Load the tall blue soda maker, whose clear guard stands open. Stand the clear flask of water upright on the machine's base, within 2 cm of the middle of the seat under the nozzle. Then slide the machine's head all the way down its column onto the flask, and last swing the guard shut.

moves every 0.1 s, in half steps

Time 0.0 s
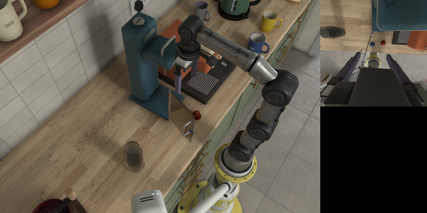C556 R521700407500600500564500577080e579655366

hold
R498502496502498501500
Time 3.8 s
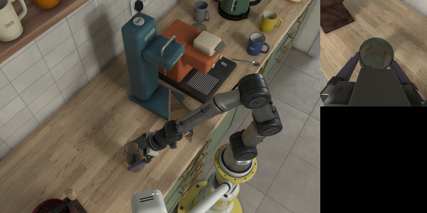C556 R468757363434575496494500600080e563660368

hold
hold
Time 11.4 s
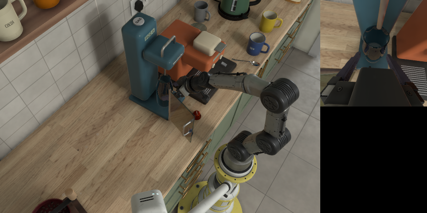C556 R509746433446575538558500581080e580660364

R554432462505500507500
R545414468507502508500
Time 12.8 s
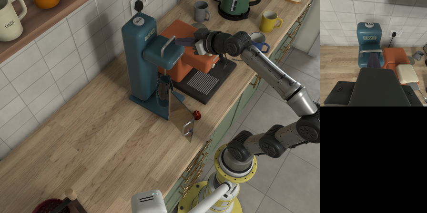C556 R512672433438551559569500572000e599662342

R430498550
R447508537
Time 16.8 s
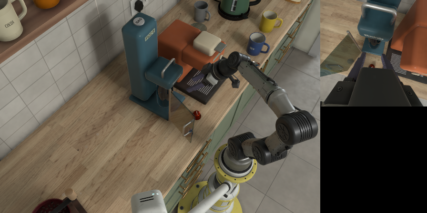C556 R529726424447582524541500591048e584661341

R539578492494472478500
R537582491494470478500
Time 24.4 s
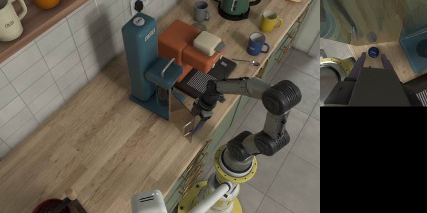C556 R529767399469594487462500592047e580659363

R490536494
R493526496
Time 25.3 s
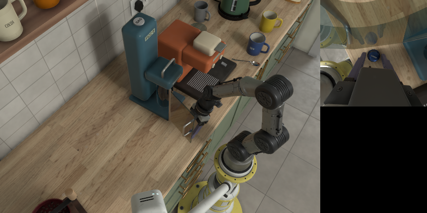C556 R527773398469594487462500592047e577660367

hold
R500500500500500500497
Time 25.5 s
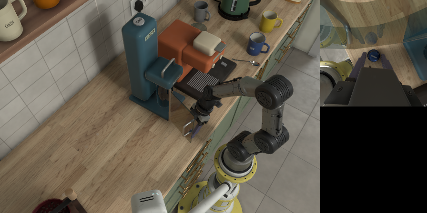C556 R527773398469594487462500592041e577660367

hold
R500500500500500500497
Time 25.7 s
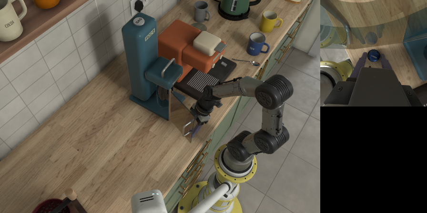C556 R527773398469594487462500592038e577660367

hold
R500500500500500500497
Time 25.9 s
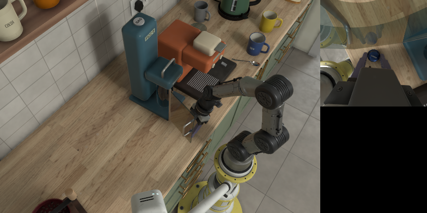C556 R527773398469594487462500592035e577660367

hold
R500500500500500500497
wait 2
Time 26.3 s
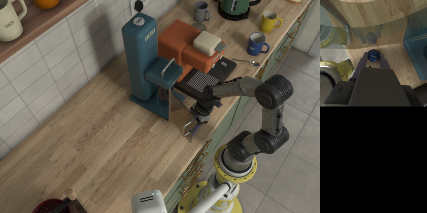C556 R527773398469594487462500592034e577660367

R502492501
R507478504
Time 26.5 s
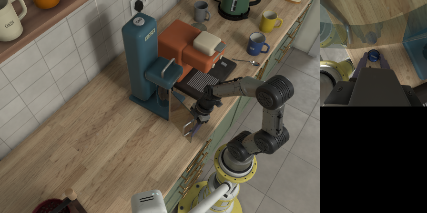C556 R528771399469594487462500592034e577660367

R510470503
R510468506
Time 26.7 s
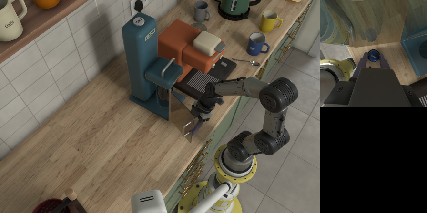C556 R529768399469594487462500592034e579660364

R509476505
R503488502
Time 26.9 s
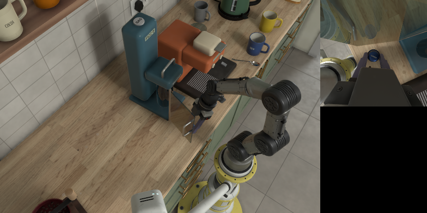C556 R530766400469594487462500592034e580659362

hold
hold
hold
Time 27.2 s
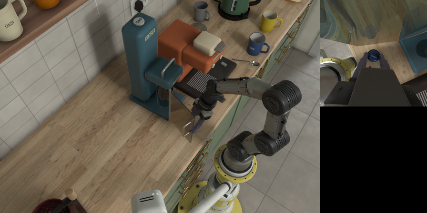C556 R529765399469594487462500592034e580659362

R500490500500502500500
R502474501500504500500
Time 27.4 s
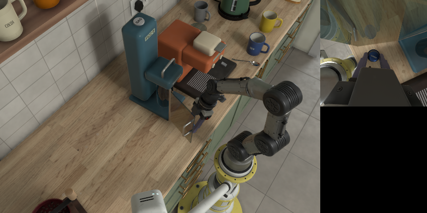C556 R530764400468594487463500593034e581659361

R502450504500504500500
R502430504500506500500
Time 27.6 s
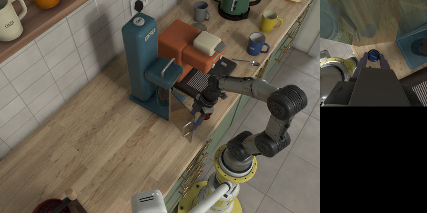C556 R530757400468594488464500593034e583659358

R502412504500510500500
R502400505500512500500
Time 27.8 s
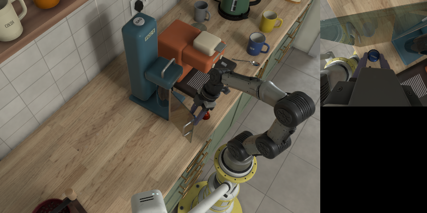C556 R530747400468594490468500595034e586659352

R503394506500510500500
R504394505498510499500
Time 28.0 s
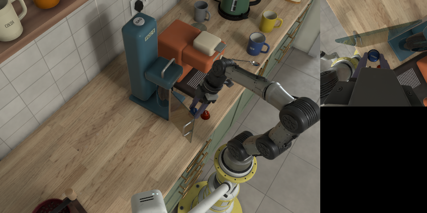C556 R531735401467594491472499596034e589660348

R502396504498512499500
R502398504500510500500
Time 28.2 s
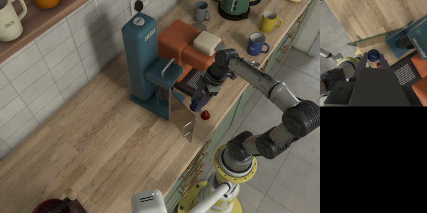C556 R531724401467594492477500597034e590660345

R497404501499510502500
R488416493499510502500
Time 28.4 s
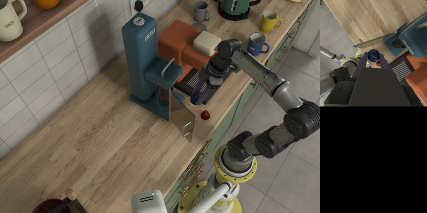C556 R530714401466594493480500598034e591660344

R469442473500510500500
R449468455500510500500
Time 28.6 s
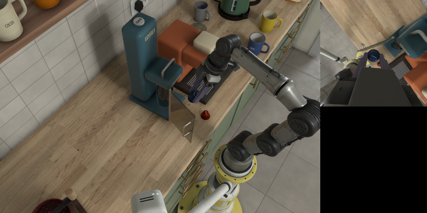C556 R526708398466594495484500599034e594660346

R436486443500512500500
R433500439499516502500
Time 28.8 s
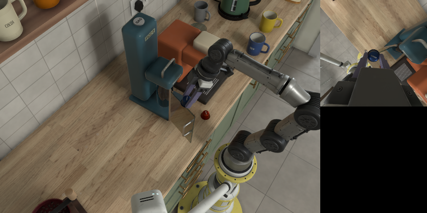C556 R519707391467594497489499599034e599660351

R445520451499514502500
R461540467497510501500
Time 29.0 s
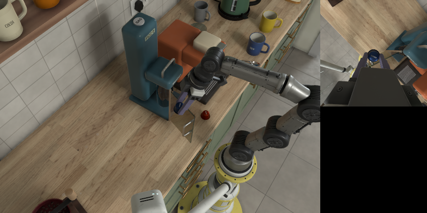C556 R514710386466594498494499600034e601660356

R482560483497506501500
R498568496
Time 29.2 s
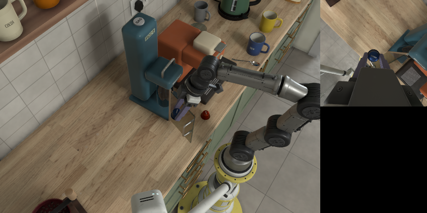C556 R513717385466594498496500600034e601659358

R503554502
R503534502
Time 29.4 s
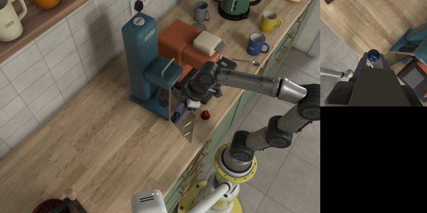C556 R513722385466594498496501600034e601660358

R502518501
hold
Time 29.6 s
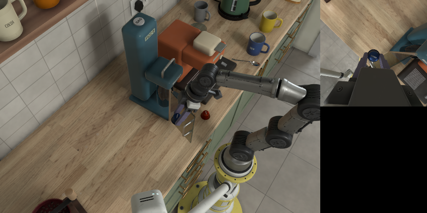C556 R513724385466594498496501600034e601660358

hold
hold
R509498505
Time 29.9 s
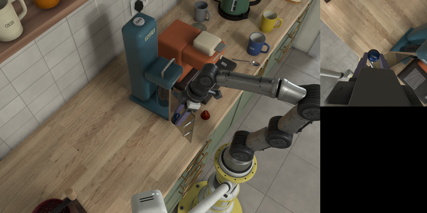C556 R513723386466594498496500600034e601660358

R517500510500498500500
R526500515500496500500
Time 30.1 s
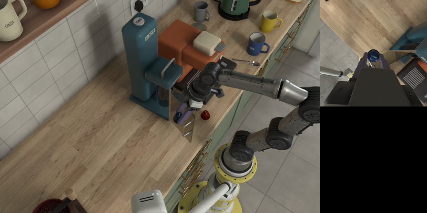C556 R516724387466594498494501600034e602660356

R533500519500492500500
R544500525501488498500
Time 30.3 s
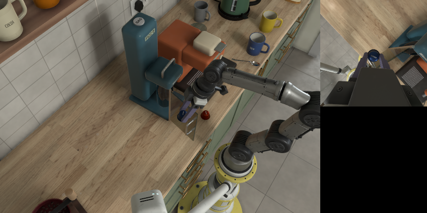C556 R520723389466594496491501600034e602661353

R550500533501484498500
R550500542500484500500
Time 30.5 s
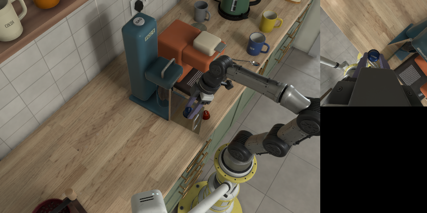C556 R525723393466594494485500599034e600662348

R544500548500484500500
R537500553501482498500
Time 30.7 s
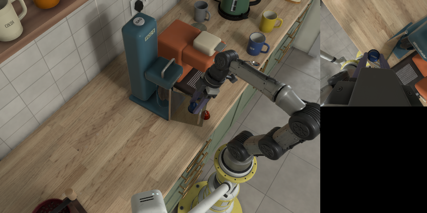C556 R530723398466594492479501598034e595661344

R531500559501482498500
R522502563500484500500
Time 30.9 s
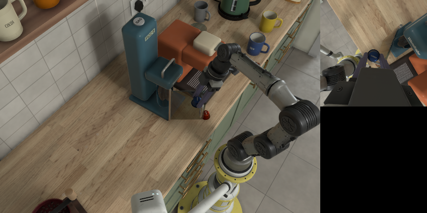C556 R533723405467594490473501596034e588660346

R512502564502484501500
R502502565503484499500
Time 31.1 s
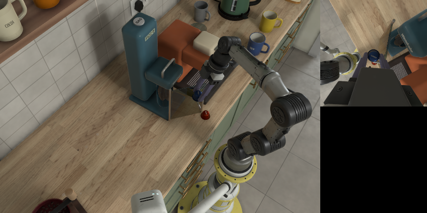C556 R534723412467594488467500594034e583658351

R493500565501484498500
R488500558501486498500
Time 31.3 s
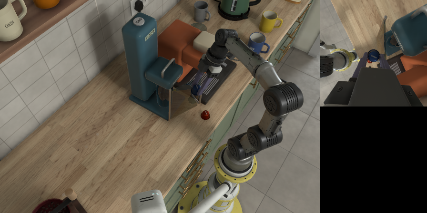C556 R533723419469594486461500592034e579656358

R485500547500488500500
R486500538500490500500
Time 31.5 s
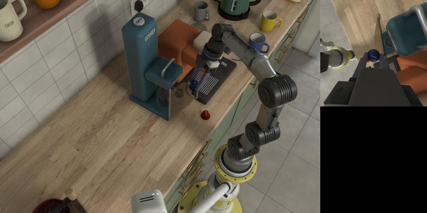C556 R531723424469594485457501590034e577656365

R486500529502492501500
R487500523502494501500
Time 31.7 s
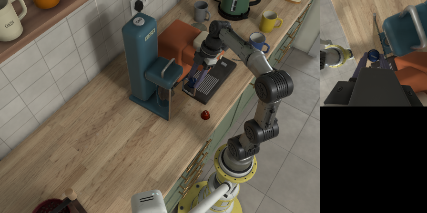C556 R530723427469594484454500589034e575656368

R488500516500494500500
R494500510
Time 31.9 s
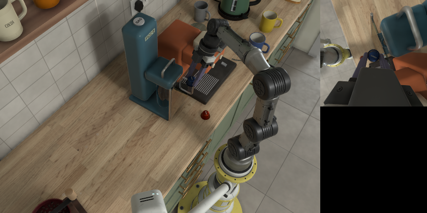C556 R529723428470594483452500588034e574656371

R498500503
hold
hold
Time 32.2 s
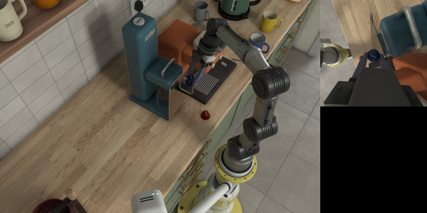C556 R529723429470594484452500588034e574656372

R504500489500502500500
R510504474500504500500
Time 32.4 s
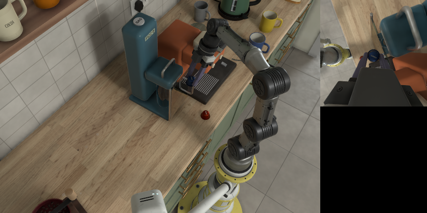C556 R529723428470594484453500588034e575656371

R518510448500506500500
R521522429500508500500
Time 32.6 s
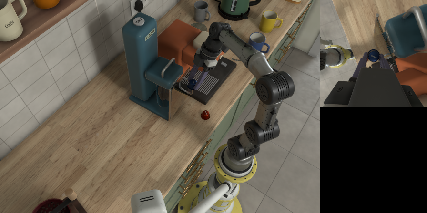C556 R531725422469594484455500589034e577656365

R513548425500508500500
R499572428500506500500
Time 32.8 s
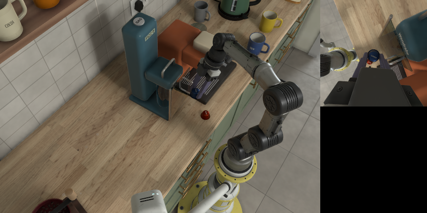C556 R532729414469594486458500591034e580657358

R487586438500506500500
R479594447500506500500
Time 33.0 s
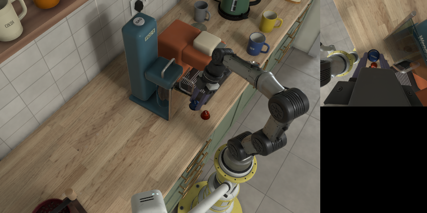C556 R531739407469594486460500592034e583658354

R481596457
R485594466500502500500e493498528
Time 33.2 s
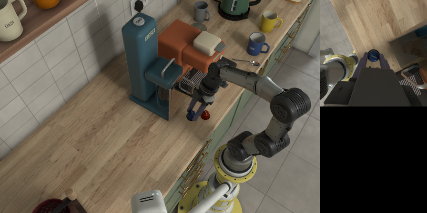C556 R529750402469594487461500592034e584659355

R490590476
R494584485
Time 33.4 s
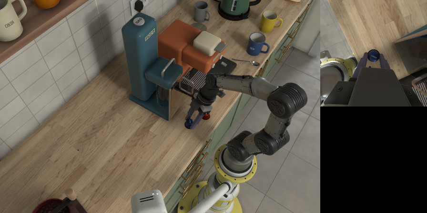C556 R528760399468594487462500592034e582658360

R497566494
R499548497
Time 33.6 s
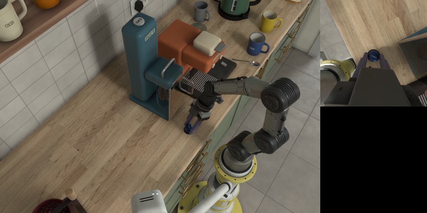C556 R527767399468594487462500592034e579659364

R500532500
R500520500
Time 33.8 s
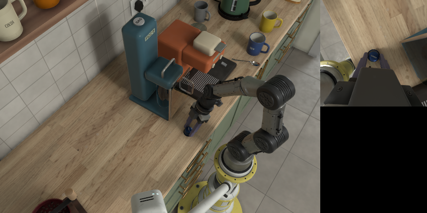C556 R527771398468594487462500592034e577659367

R500510500
hold
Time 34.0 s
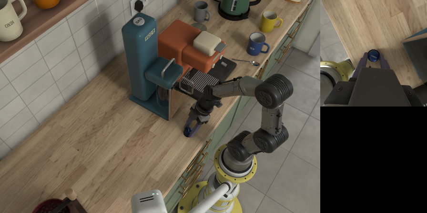C556 R527773398468594487462500592034e576660367

hold
R499500502500500500521
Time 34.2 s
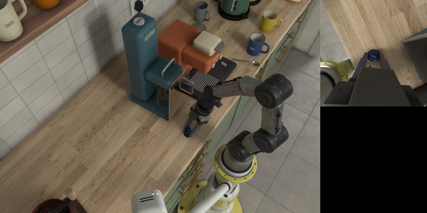C556 R527773398468594487462500592034e576660367

hold
hold
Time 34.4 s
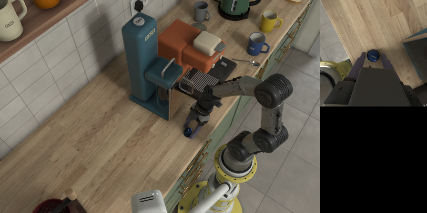C556 R527773399468594487462500592055e576660368

hold
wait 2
R500498500
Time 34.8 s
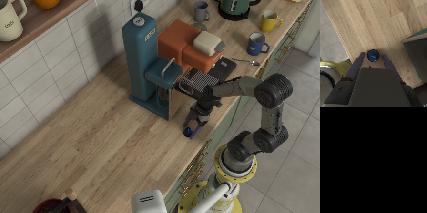C556 R527773399468594487462500592055e576660368

R503492499
R506482501500500500524
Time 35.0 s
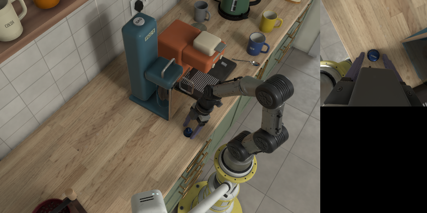C556 R528771399468594487462500592057e577660367

R513464505
R518448508
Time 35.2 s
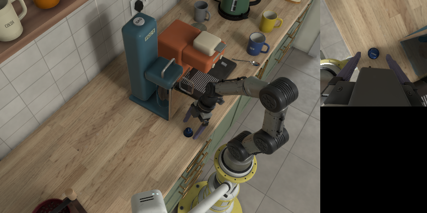C556 R529767399468594487462500592079e579659364

R522432510
R524424511
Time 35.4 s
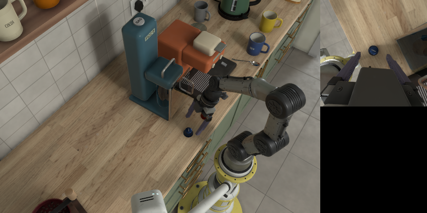C556 R532759400468594487462500592079e582659358

R524430511
R520442509
